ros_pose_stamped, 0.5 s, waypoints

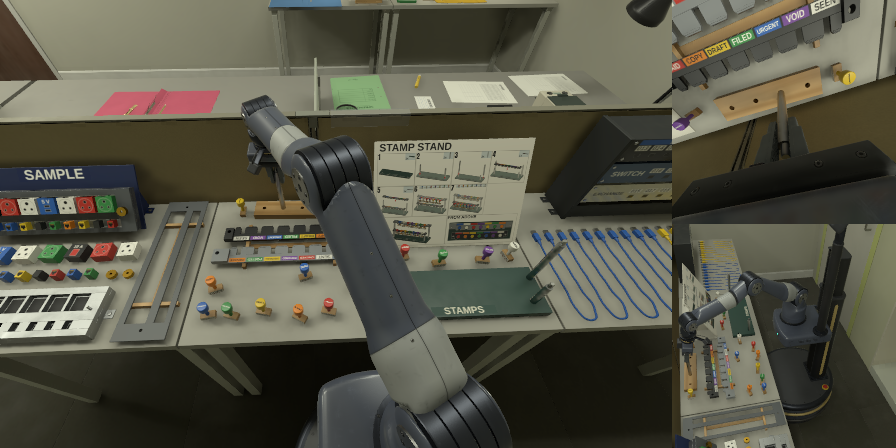R 679 284 143, 17 -1 -98, 4 100 0, 15. Head -3 50. Camera 19 151 717, 64 -3 -77, -5 -100 0
pose: {position: {x: 0.6793, y: 0.2838, z: 0.1427}, orientation: {x: 0.021, y: 0.996, z: -0.004, w: 0.088}}
gripper: {position: 0.0151}
head: {pan: -0.051, tilt: 0.871}

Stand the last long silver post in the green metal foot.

pose: {position: {x: 0.6670, y: 0.2705, z: 0.1815}, orientation: {x: 0.028, y: 0.996, z: 0.000, w: 0.086}}
gripper: {position: 0.0001}
head: {pan: -0.054, tilt: 0.872}
